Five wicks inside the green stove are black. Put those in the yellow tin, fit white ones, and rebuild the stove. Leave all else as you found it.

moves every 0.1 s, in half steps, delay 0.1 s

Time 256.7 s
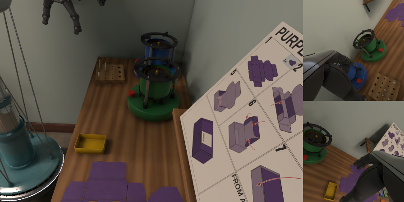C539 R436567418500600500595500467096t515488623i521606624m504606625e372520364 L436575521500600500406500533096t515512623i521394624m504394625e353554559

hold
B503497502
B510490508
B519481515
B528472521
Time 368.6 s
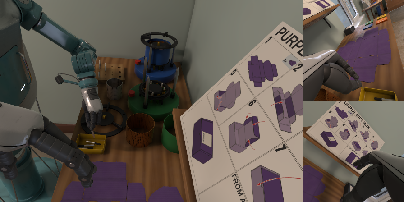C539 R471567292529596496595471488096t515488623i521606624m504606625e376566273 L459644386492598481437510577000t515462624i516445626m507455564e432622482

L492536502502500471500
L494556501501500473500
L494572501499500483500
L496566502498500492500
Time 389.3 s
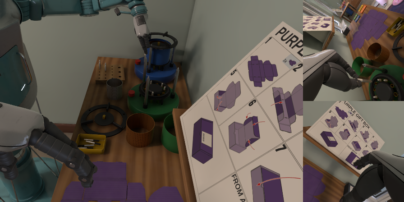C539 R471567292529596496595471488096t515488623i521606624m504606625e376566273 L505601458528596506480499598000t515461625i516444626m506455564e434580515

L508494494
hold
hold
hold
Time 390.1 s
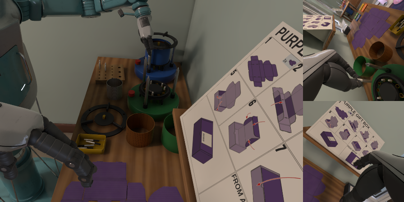C539 R471567292529596496595471488096t515488623i521606624m504606625e376566273 L507602457529596506480499598000t515461625i516444626m506455564e436581513

L495600513
L496602511
L498598505e485530507
L500586500
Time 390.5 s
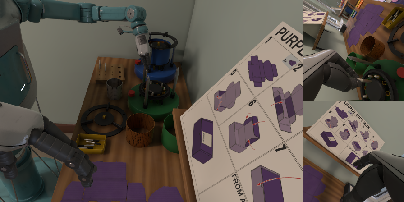C539 R471567292529596496595471488096t515488623i521606624m504606625e376566273 L507622459529596505480501598000t515461625i516444626m506455564e431589517

L500564500
L500544500
L500530500
L499528498
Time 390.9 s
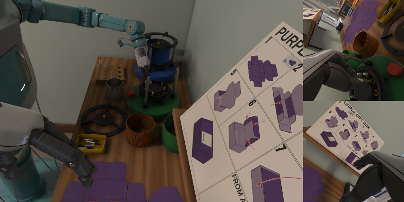C539 R471567292529596496595471488096t515488623i521606624m504606625e376566273 L507637460529595505480501598000t515461625i516444626m506455564e430594517

L497538499
L498546501
L499544503
L499536503
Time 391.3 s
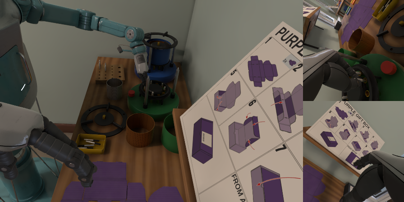C539 R471567292529596496595471488096t515488623i521606624m504606625e376566273 L506644459529595505480501598000t515461625i516444626m506455564e429597516

L500522500
hold
hold
hold
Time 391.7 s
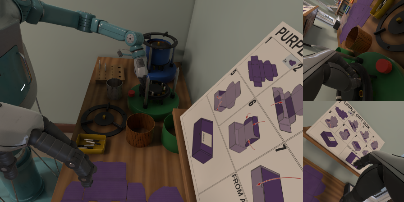C539 R471567292529596496595471488096t515488623i521606624m504606625e376566273 L506649460529595505480501598000t515461625i516444626m506455564e428599515

Lt501496499i501505499
Lt500499500i500501500
Lt500501500i500499500
Lt500502500i500499500
Lt500502500i500498500
Lt500503500i499497500
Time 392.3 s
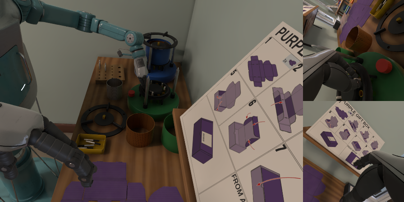C539 R471567292529596496595471488096t515488623i521606624m504606625e376566273 L506649460529595505480501598000t515463625i516442627m506455564e428599515

Lt500507500i499493499m500500502
Lt500506499i499495499
Li500498499m500503505
Lm500502505
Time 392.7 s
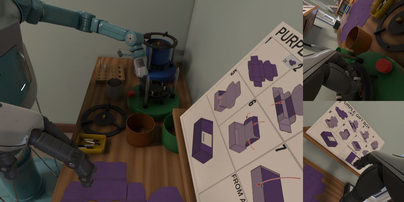C539 R471567292529596496595471488096t515488623i521606624m504606625e376566273 L506649460529595505480501598007t514468624i515436626m506456566e428599515

Lt501501500m500500503
Lm500500502
L500490500m500500502
L498474501m500500502
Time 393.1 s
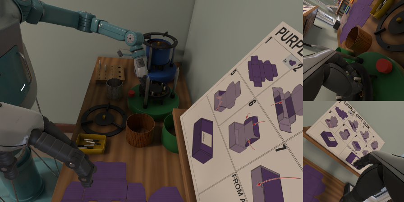C539 R471567292529596496595471488096t515488623i521606624m504606625e376566273 L506649460529595505480501598007t514469624i515437625m507457570e428599515

L500448500m500500502
L500420500m500500502
L498406501501498502500m500499502
L495412504501494502500
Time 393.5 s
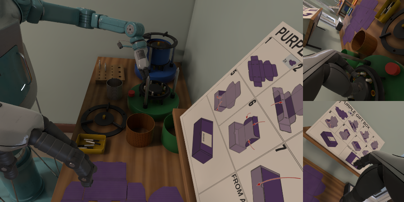C539 R471567292529596496595471488096t515488623i521606624m504606625e376566273 L506636460529595505480501598007t515469624i515437625m507458573e429595517

L482438519500490500500
L463472539500486500500e461476544
L444500559500480500500e437478560
L432518571500474500500e415476568
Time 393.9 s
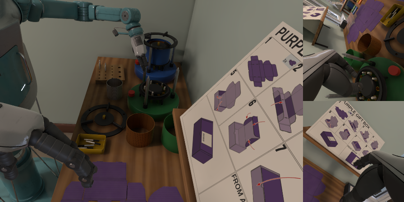C539 R471567292529596497595471488096t515488623i521606624m504606625e376566273 L501625465529595508472500596008t515469624i515437625m507457574e426589522

L427528576500470500500
L425532576499468503500
L426534578499466503500
L426532578501464502500
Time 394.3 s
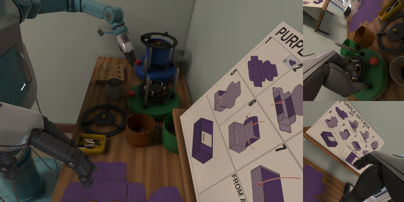C539 R471567292529596497595471488096t515488623i521606624m504606625e376566273 L485631482526596514451500587008t515469624i515437625m507456574e407583535

L425532576500464500500
L425532576500464500500
L426532578501466502500
L428532577501466502500e432442501
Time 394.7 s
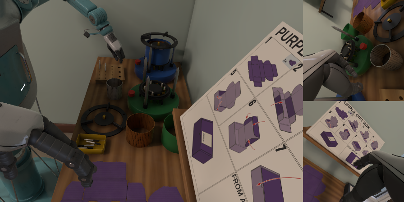C539 R471567292529596497595471488096t515488623i521606624m504606625e376566273 L469638499521596521430500571008t515469624i515437625m507456574e388569542

L428532577500468500500e438454495
L429532575500472500500e438464494
L439528563501480502500e453476493
L457520546501486502500e463488495
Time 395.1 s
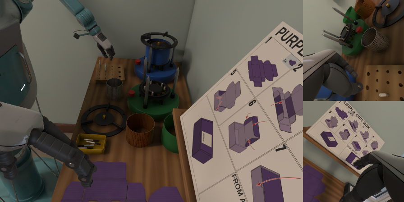C539 R471567292529596497595471488096t515488623i521606624m504606625e376566273 L454644515516596525416500555008t515469624i515437625m507456574e374558541

L478510528500492500500
L490506511
hold
hold
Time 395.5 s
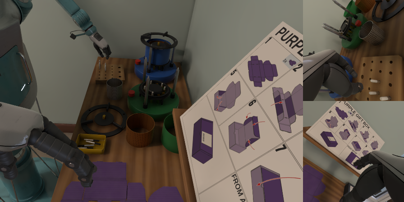C539 R471567292529596496595471488096t515488623i521606624m504606625e376566273 L450646520515596525414500550008t515469624i515437625m507456574e368556540

hold
L500512500
L500526500
L501544497
L501556497
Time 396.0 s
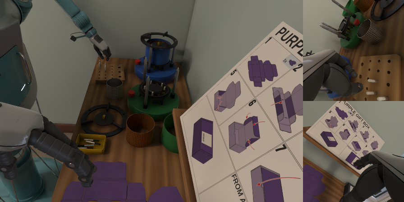C539 R471567292529596496595471488096t515488623i521606624m504606625e376566273 L450649520515596526414500551008t515469624i515437625m507456574e369559541

L501550497
L499536498
L499526498
L500518500
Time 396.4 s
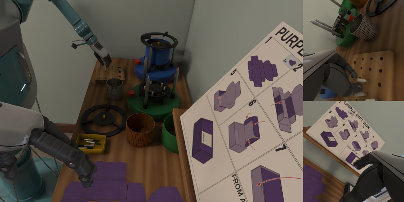C539 R471567292529596497595471488096t515488623i521606624m504606625e376566273 L450660519515596526414500551008t515469624i515437625m507456574e372566542

L500510500
hold
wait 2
Lt500496500i500504500
hold
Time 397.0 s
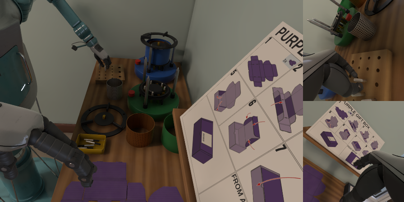C539 R471567292529596496595471488096t515488623i521606624m504606625e376566273 L450661519515596526414500551008t515469624i515437625m507456574e373568542

Lt500496500i501505500
Lt500496500i501505500
Lt500496500i501505500
Lt499496500i500505500
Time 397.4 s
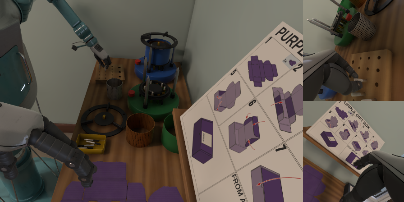C539 R471567292529596496595471488096t515488623i521606624m504606625e376566273 L450661519515596526414500551001t515465624i516441625m507456574e373568542

Lt499500500i500501500
Lt500496498i500504498m500500499
Lt501494497i501506497m500500497
Lt501494498
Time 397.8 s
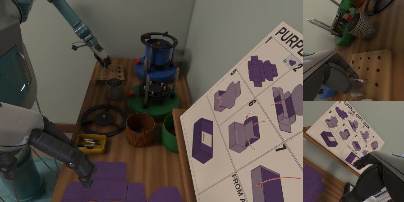C539 R471567292529596496595471488096t515488623i521606624m504606625e376566273 L450661519515596526414500551000t515464624i516444626m507456574e373568542

L500492500t501494498i501506498m500500497
L500476500t501494499m500500497
L500452500m500500497
L500424500m500500497
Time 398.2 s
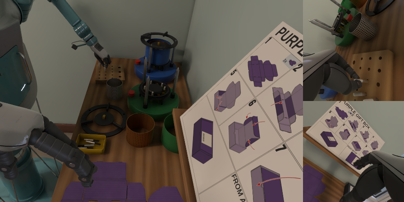C539 R471567292529596496595471488096t515488623i521606624m504606625e376566273 L450659519515596526414500551000t515463624i516445625m507456570e372566542

L507404497
L518398487500498500500m500500497e489438485
L535404475500494500500e500464491
L554416464498492501500e522498501
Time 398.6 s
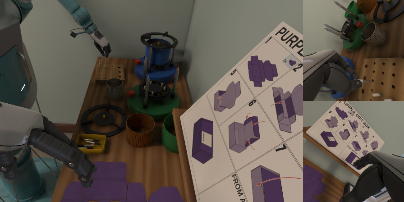C539 R471567292529596496595470488096t515488623i521606624m504606625e376566273 L451641518514595526413499550000t515463624i516445625m507456567e369553540

L568430456498492501500
L577438451500492500500
L580440450500492500500
L580440450499490498500
